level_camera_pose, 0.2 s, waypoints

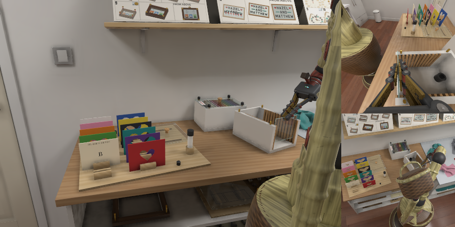R 504 326 919, -68 66 -33, -45 -1 89, 2. Base. Camera 487, 0 32 95, 100 0 0
R626581480432566467455499589002 B500500500

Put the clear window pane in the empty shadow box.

R626587480433566467455499589000
